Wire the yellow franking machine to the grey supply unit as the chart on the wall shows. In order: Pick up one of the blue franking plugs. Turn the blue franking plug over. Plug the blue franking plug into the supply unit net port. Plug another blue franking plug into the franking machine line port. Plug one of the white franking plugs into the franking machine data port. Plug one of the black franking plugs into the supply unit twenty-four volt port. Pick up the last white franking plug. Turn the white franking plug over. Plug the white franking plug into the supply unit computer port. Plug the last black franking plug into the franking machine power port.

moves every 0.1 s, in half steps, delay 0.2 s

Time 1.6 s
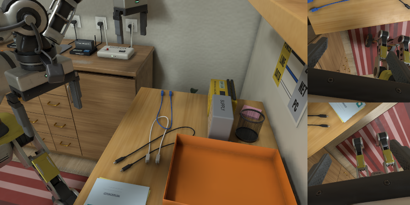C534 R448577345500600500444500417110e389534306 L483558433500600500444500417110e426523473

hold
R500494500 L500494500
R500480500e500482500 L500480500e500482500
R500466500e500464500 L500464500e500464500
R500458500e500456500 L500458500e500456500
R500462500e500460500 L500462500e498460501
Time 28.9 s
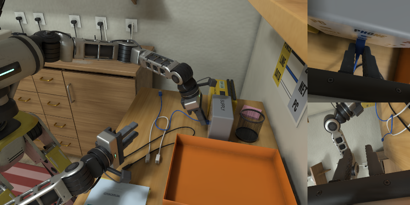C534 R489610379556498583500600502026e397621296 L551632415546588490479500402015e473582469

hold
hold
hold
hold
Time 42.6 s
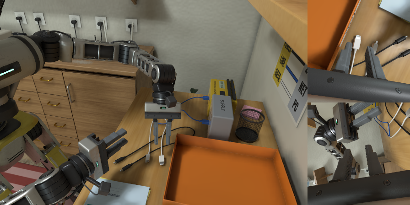C534 R482608369564499577500600501026e387618287 L509625376500589455400500500026e475583464

hold
hold
L502516499
L502532499
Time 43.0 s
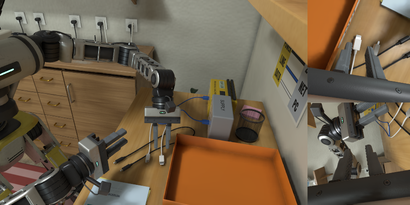C534 R482608369564499577501600501026e387618287 L509628376500589455400500500026e474584464

L502538499
L502536499
L500530497
L500524500
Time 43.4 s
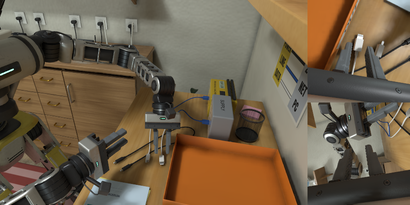C534 R482608369564499577500600501026e387618287 L510634376500589455400500500026e474586464

L500512500
hold
L500500500
L500500500500500500474
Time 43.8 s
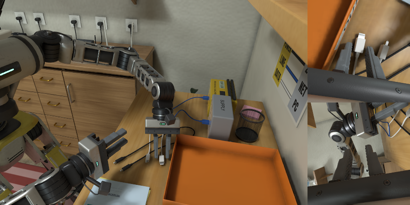C534 R482608369564499577501600501026e387618287 L510638376500589455400500500026e473588463

hold
hold
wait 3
L500478500e504484502
L501452502
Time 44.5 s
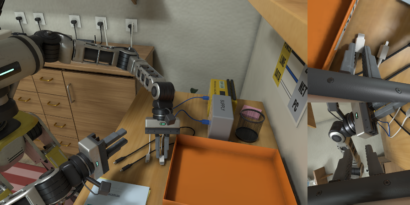C534 R482608369564499577501600501026e387618287 L510638376500589455400500499015e473588463

L505430509500496500500
L509424524500488500500
L523440556500468500500
L537464586498450501500
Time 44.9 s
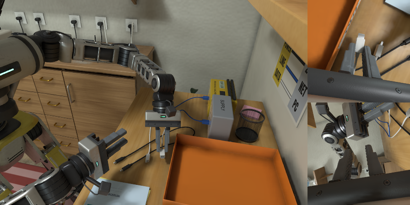C534 R482608369564499577501600501026e387618287 L510629376501589455400500498015e474584464

R500500500 L547478604497442500500
L547484611499440498500
L547488614499438498500
L548488616500436500500e462478552
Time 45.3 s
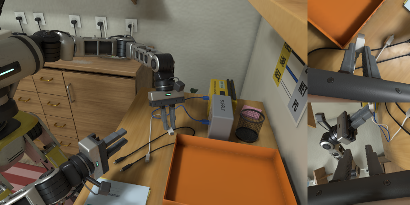C534 R482608369563499577501600501026e387618287 L517620393516589457406500466015e469579477

L548488616500436500500e464476545
L546486615499438498500
L544488614499438498500
L546494610500440500500
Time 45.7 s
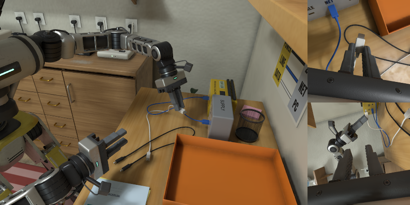C534 R482608369564499577500600501026e387618287 L528617419535588469433500426015e460575489

L548516587500452500500
L550538557500466500500
L544552526502482499500
L538558502502494499500
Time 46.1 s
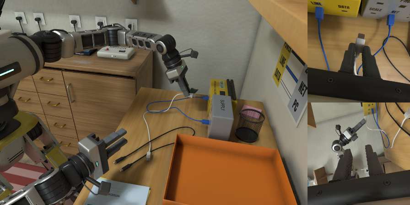C534 R482608369564499577501600501026e387618287 L538616442545588485470500405015e456573493

L531550493
L522538495500500500500
L510520497
hold
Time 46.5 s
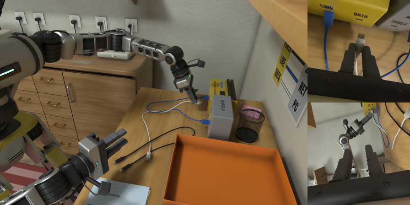C534 R482608369564499577500600501026e387618287 L547628444547588490478500402015e460577489

L500500500
hold
hold
L506498501
L508498501498500501500
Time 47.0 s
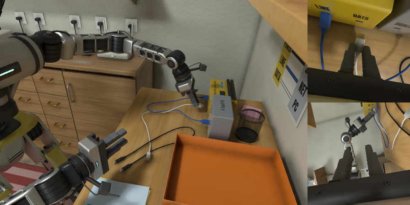C534 R482608369564499577501600501026e387618287 L548631444547588490478500402015e461579488

L510498502
L510500502
L510500502497500500500
L510500502
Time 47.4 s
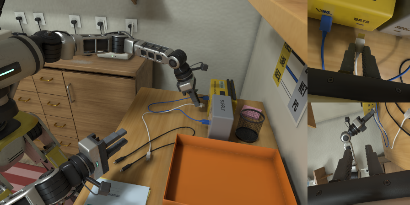C534 R482608369564499577500600501026e387618287 L550630445546588489478499402015e462579487

L508500504498500501500
L510498502
L510498500
L510500500
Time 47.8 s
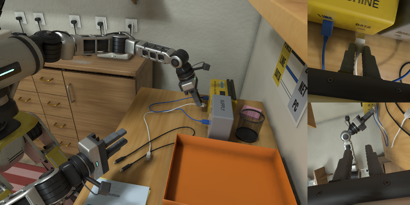C534 R482608369564499577501600501026e387618287 L552630445546588488478498402015e463579486

L510500500
L510500500
L510500497
L513500497
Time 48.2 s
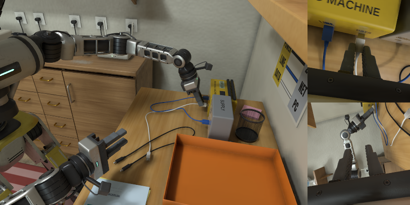C534 R482608369564499577501600501026e387618287 L554630445546588488478498402015e464579484

L516500497
L517500496e510492490
L520500496e511492488
L520500496e507502489
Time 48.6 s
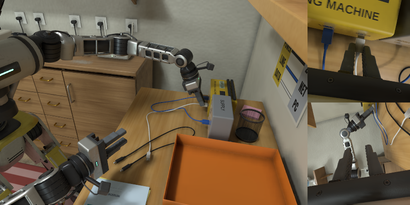C534 R481608369563499577501600501026e387618287 L555630445544589488478497402015e465580482

hold
hold
L509500498
L503500500498500494511
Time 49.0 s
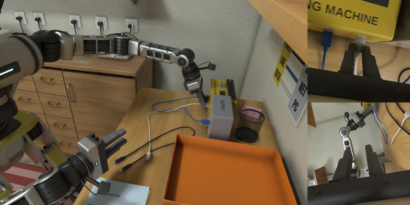C534 R481608369563499577501600501026e387618287 L556630445544589488478498402015e467579481

hold
L499502498
L499500498500500500500
hold
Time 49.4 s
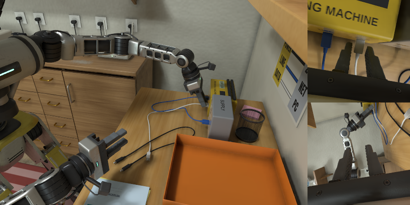C534 R482608369564499577500600501026e387618287 L556630445545588487478497402026e466579482

hold
hold
L490480503
L478458508
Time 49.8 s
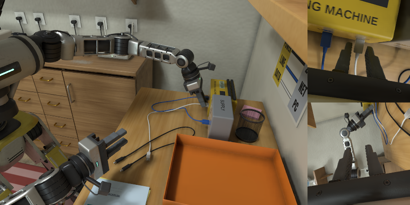C534 R482608369564499577501600501026e387618287 L556630444545588487478497402026e466579482

L460438512
L447434508500502500500
L432444486500520500500
L421462461500540500500
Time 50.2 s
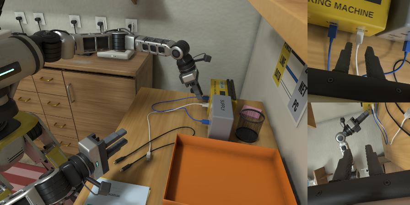C534 R482608369563499577501600501026e387618287 L550620446546588487478497402026e462576487

L425484440501552502500
L432498427501560502500
L434506420501566502500
L432506421501566502500
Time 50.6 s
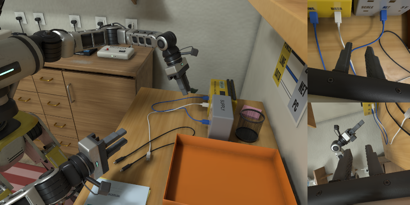C534 R482608369563499577501600501026e387618287 L534613437540588475450498414026e455573494

L434506422500564500500e511498491
L435506424500564500500
L433504425500564500500
L432506424501564502500
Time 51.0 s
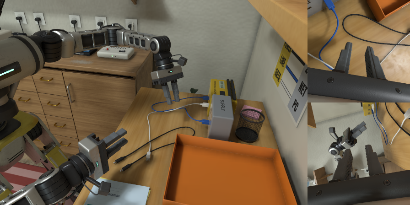C534 R482608369564499577501600501026e387618287 L519614420524588460415499448026e456573494

L432504427500564500500
R499500496 L433504428500564500500
R488496482500504500500 L433504428500564500500
R478494464500508500500 L433506428500564500500
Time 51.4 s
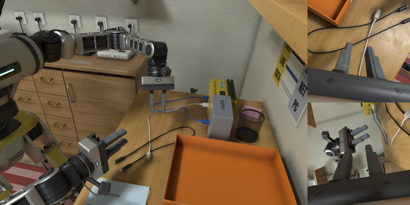C534 R482608369564499577501600501026e387618287 L504615403502589454400499495026e461575488

R467492447498514501500 L433504431502564499500
R460490439498516501500 L434504432502564499500
R465490448500514500500 L434504432500562500500e535508432
R477492462500510500500 L437510436500560500500e531506431
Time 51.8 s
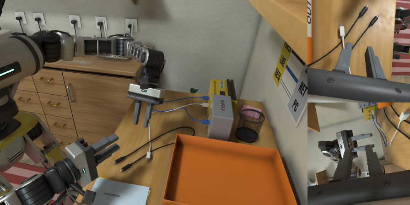C534 R476607360569500572500600500026e381614280 L490616388480589459410500543026e469579477

R488496482e481488490 L451530450500548500500
Re494500499 L466550465500532500500
R501500502 L483554483500516500500
L496542495
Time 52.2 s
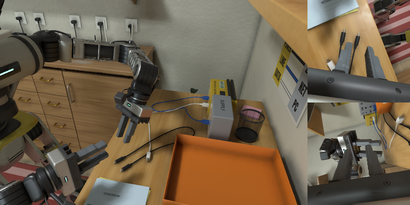C534 R471606353574500568500600500026e372608274 L477621375466589470434500575026e476581462

L500524500
hold
hold
hold
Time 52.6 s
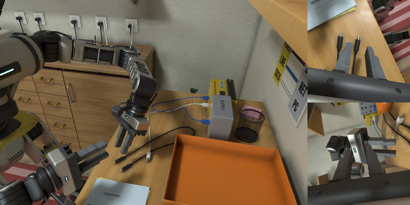C534 R472606353574500568500600500026e372608274 L476629374465589472437500578026e476586459

L502514499
L500530497500498500500
L497536497
L496536498500498500500
L499530498
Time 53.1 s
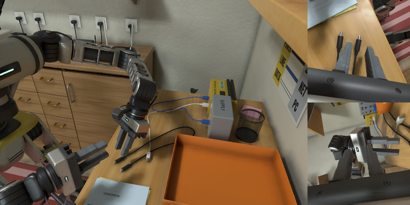C534 R472606353574500568500600500026e372608274 L476632374465589471437500577026e475587459

L500524500
L500512500
L500504500
hold
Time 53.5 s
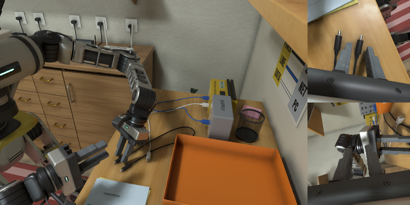C534 R472606353574500568500600500026e372608274 L476639373465589471436500577026e475590459

L500500500500500500474
hold
hold
hold
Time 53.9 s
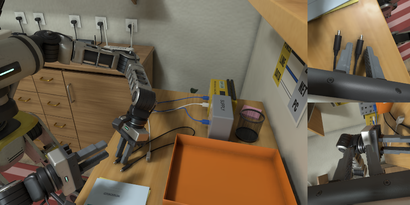C534 R472606353574500568500600500026e372608274 L476639373465589471436500577011e474590459

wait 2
L500476500
L503448500500498500500
L509430505500490500500
L518426509498478501500
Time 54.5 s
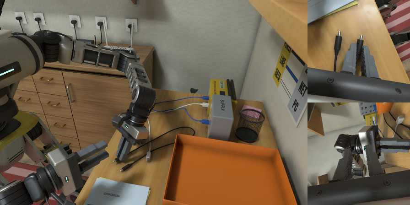C534 R472606353574500568500600500026e372608274 L476635373465589471436500577011e475589459

L534442516498460501500e497468534
L546464522500444500500
L556480527500436500500
L557488528498434501500
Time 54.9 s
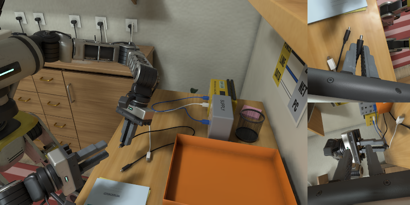C534 R472606353573500568500600500026e372608274 L481622376473589463420500560011e475583463

L557494528498434501500
L558492530500434500500
L559490531500434500500
L558492533500434500500
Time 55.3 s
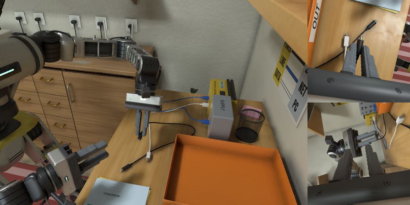C534 R472606353573500568500600500026e372608274 L494619382494589454401500513011e471581473

L558492533500434500500
L558492533500434500500e495486512
L556492534499434498500
L558492535499432498500
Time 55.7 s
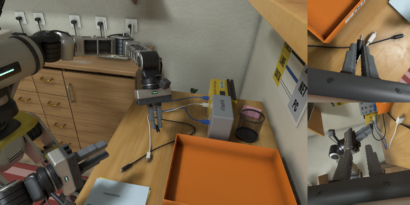C534 R472606353573500568500600500026e372608274 L507617389517589457407500464011e468579478

L556492537500432500500
L556492537500434500500
L555492535500434500500
L556494534500436500500
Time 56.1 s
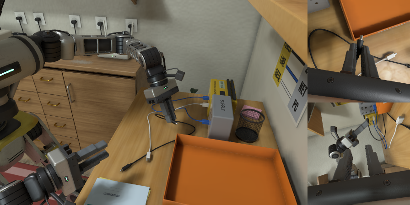C534 R472606353574500568500600500026e372608274 L519616397536588470436500423011e468577479

L562504525500450500500
L565514514500466500500
L557520503500482500500
L542518494e512500474
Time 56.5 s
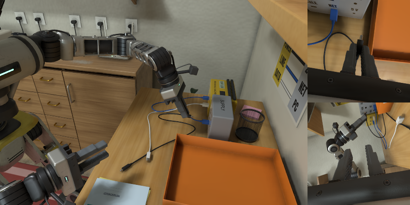C534 R472606353574500568500600500026e372608274 L533616403545588487473499404011e472577473

L522512495
hold
hold
hold
